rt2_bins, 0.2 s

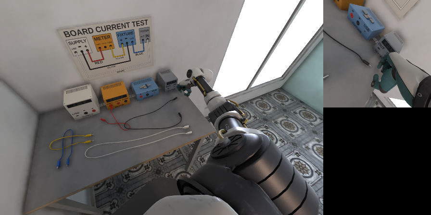R 477 -604 46, 0 0 -100, 100 6 0, 10, tips 17 29 106, 17 66 108, 6 43 74, -10 40 66, -22 40 59. Base. Head -40 49. Camera 50 -56 685, 50 -42 -75, -64 -77 0

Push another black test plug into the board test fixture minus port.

0 126 128 129 128 127 128 227 128 128 128 128 128 128 128 128 128 128 128 128 128 128 128 140 125 128 128 128
